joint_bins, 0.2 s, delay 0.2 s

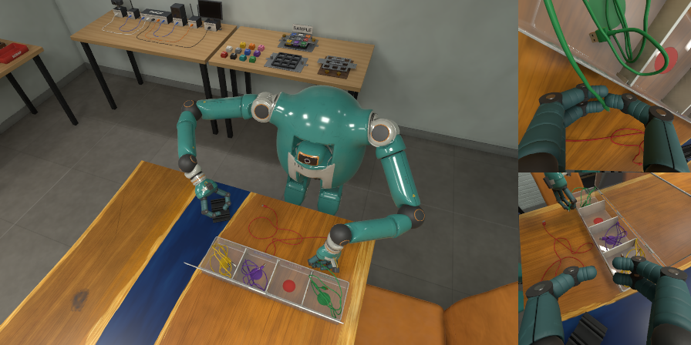R joints 28 83 -21 111 -61 48 -139, 454 -256 962, 31 71 -63, 91 -41 -1, 20, tips 0 -19 129, 12 18 130, -12 18 130. L joints 49 43 -39 104 -121 90 -7, 461 148 807, 10 -18 -98, 47 -86 21, 0, tips 0 8 128, 12 -4 130, -12 -7 130. Torso joints 470. Base. Camera 1058 188 2017, -60 -28 -75, -37 93 -4

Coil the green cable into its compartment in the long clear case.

128 128 129 128 128 128 128 40 128 128 128 128 128 128 128 128 128 139 121 127 116 127 141 162 0 128 128 128 128 128 128 128 128 128 128 128 128 128
